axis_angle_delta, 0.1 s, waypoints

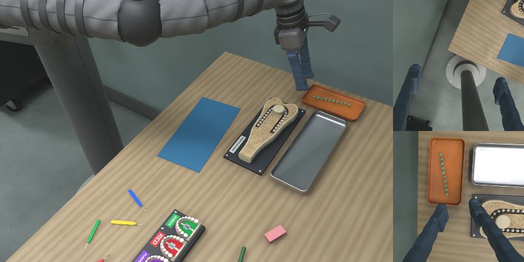R 701 40 82, 29 -2 -96, -8 -100 0, 37. L 458 180 316, 0 0 -100, 0 -100 0, 124. Camera 732 -738 697, -28 63 -73, 94 33 -8

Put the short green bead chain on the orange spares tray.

right position: -6.3 -2.6 2.9; rotation: 0.05 1.00 0.00 16.9; gripper: 4.0
left rotation: 1.00 0.05 0.01 0.1
